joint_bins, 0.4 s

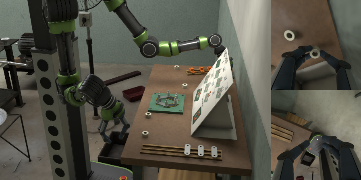R joints 43 -6 129 43 -110 116, 360 -385 97, 0 0 -100, -77 -64 0, 33, tips 0 -26 145, 12 24 146, -12 24 146. L joints 17 28 74 25 -70 141, 676 354 41, 0 -1 -100, 94 -35 0, 17, tips 0 17 145, 12 -17 146, -12 -17 147. Torso joints 656. Base. Camera 825 -1350 820, -32 84 -44, 94 35 -3

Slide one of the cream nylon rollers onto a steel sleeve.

128 128 128 128 128 128 65 128 128 128 128 128 128 128 128 128 134 117 165 134 96 131 5 128 128 128 128 128 128 128 128 128 128 128 128 128
